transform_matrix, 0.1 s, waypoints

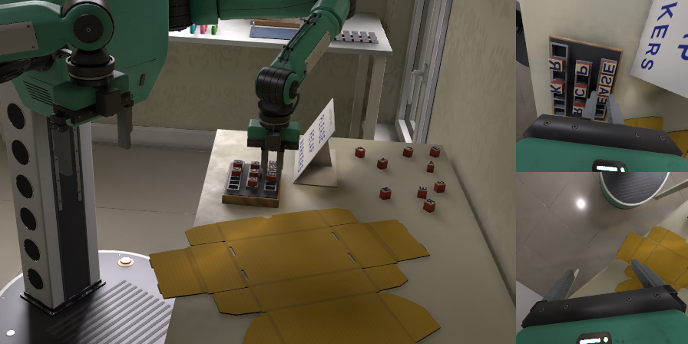R 457 -352 274, 0 0 -100, 0 100 0, 110. L 467 138 47, 1 1 -100, 85 53 1, 19. Base. Camera 1194 -988 754, -50 73 -47, 81 58 6
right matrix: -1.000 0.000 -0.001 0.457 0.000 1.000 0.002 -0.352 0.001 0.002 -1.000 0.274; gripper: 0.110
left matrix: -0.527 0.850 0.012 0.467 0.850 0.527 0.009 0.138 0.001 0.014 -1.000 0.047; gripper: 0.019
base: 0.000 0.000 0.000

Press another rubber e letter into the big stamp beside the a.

right matrix: -1.000 0.000 -0.001 0.459 0.000 1.000 0.001 -0.352 0.001 0.001 -1.000 0.274
left matrix: -0.528 0.849 -0.003 0.466 0.849 0.528 0.012 0.138 0.012 0.003 -1.000 0.048; gripper: 0.000
